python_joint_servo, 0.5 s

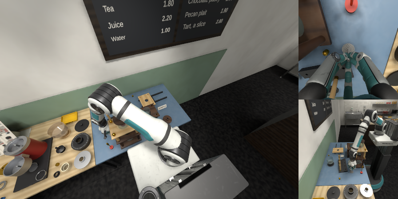R joints -40 56 97 0 27 12, 468 348 70, 0 -1 -100, 88 48 0, 7, tips 0 -10 147, 10 -3 147, 7 10 147, -7 10 147, -11 -3 146. Torso joints 852. Base. Head -25 52. Camera 11 158 971, 56 -26 -79, -42 -91 0
arm.servo_j([-0.706, 0.976, 1.691, -0.008, 0.475, 0.209])
arm.gripper.move(0.007)
arm.move_thumb(0.000, -0.010, 0.147)
arm.move_index(0.010, -0.003, 0.147)
arm.move_middle(0.007, 0.010, 0.147)
arm.move_ring(-0.007, 0.010, 0.147)
arm.move_little(-0.011, -0.003, 0.146)
torso.move(0.852)
base.move(0.000, 0.000, 0.000)
head.move(-0.436, 0.907)

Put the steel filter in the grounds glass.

arm.servo_j([-0.664, 0.852, 1.653, -0.006, 0.636, 0.165])
arm.gripper.move(0.000)
arm.move_thumb(0.000, 0.004, 0.139)
arm.move_index(-0.008, 0.003, 0.135)
arm.move_middle(-0.004, -0.005, 0.135)
arm.move_ring(0.004, -0.005, 0.135)
arm.move_little(0.005, 0.002, 0.136)
